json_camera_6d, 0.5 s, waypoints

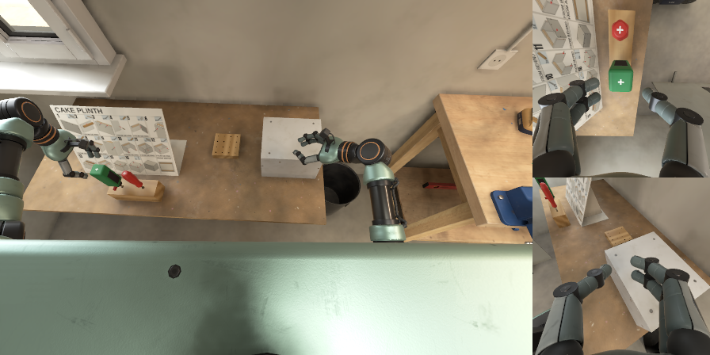R 114 -99 730, -70 -18 70, 50 -81 29, 26, tips 0 -22 146, 12 21 147, -12 22 147. L -580 -43 721, -1 43 90, -7 90 -43, 59, tips 0 39 145, 12 -38 147, -12 -37 147. Base. Camera 897, 0 -42 -91
{"right": {"position": [0.114, -0.099, 0.730], "rotation": [-0.516, -0.552, -0.655, 0.500, -0.815, 0.293], "gripper": 0.026, "thumb": [0.000, -0.022, 0.146], "index": [0.012, 0.021, 0.147], "middle": [-0.012, 0.022, 0.147]}, "left": {"position": [-0.580, -0.043, 0.721], "rotation": [0.998, 0.064, -0.025, -0.069, 0.899, -0.432], "gripper": 0.059, "thumb": [0.000, 0.039, 0.145], "index": [0.012, -0.038, 0.147], "middle": [-0.012, -0.037, 0.147]}, "base": [0.000, 0.000, 0.000]}

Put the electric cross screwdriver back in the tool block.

{"right": {"position": [0.120, -0.092, 0.723], "rotation": [-0.515, -0.552, -0.656, 0.500, -0.815, 0.293], "gripper": 0.052, "thumb": [0.000, -0.039, 0.146], "index": [0.012, 0.038, 0.147], "middle": [-0.012, 0.038, 0.147]}, "left": {"position": [-0.581, -0.043, 0.711], "rotation": [0.998, 0.063, -0.027, -0.069, 0.899, -0.432], "gripper": 0.070, "thumb": [0.000, 0.044, 0.145], "index": [0.012, -0.043, 0.147], "middle": [-0.012, -0.043, 0.147]}, "base": [0.000, 0.000, 0.000]}
